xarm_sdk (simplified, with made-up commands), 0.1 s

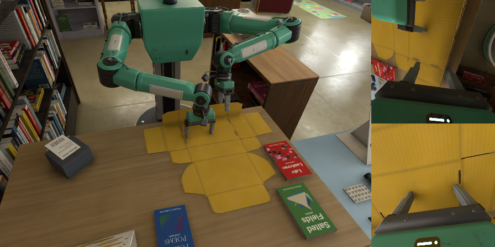R 637 2 15, 1 0 -100, 0 -100 0, 100. L 559 140 83, 38 0 -93, -93 0 -38, 65. Base. Camera 1338 -257 750, -71 20 -67, 25 97 3
right.set_servo_cartesian([637.2, 2.2, 14.7, -180.0, -0.3, -0.2])
right.set_gripper_position(771)
left.set_servo_cartesian([558.8, 140.3, 82.7, -157.8, -0.2, -90.0])
left.set_gripper_position(499)
base.move(0.0, 0.0, 0.0)

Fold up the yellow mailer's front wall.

right.set_servo_cartesian([636.4, 1.0, -6.2, -179.9, 0.1, 0.1])
right.set_gripper_position(773)
left.set_servo_cartesian([595.0, 140.6, 72.1, -163.9, -0.3, -90.0])
left.set_gripper_position(495)
base.move(0.1, 0.0, 0.0)
